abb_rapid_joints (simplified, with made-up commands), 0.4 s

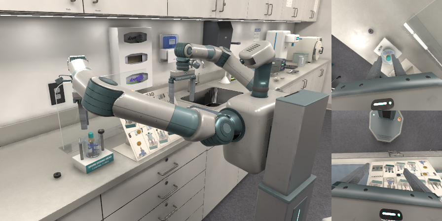R joints 116 6 -79 101 -62 98 -81, 435 79 235, 0 0 -100, 0 100 0, 128. L joints -28 117 37 89 113 -96 -105, 528 563 200, 0 0 -100, 87 -49 0, 36. Torso joints 637. Base. Camera -454 902 615, 73 -59 -34, -63 -78 0
T_ROB_R: MoveAbsJ [115.6,6.4,-78.7,100.9,-62.1,98.0,-80.9], v10, fine, tool0;
T_ROB_R: g_MoveTo 128.0;
T_ROB_L: MoveAbsJ [-28.3,116.7,36.8,88.6,112.9,-95.7,-105.3], v10, fine, tool0;
T_ROB_L: g_MoveTo 36.2;
Set_torso [637.0];
Set_base [0.0,0.0,0.0];

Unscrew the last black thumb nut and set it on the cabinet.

T_ROB_L: MoveAbsJ [-31.6,118.5,43.7,93.0,114.5,-96.4,-148.1], v150, fine, tool0;
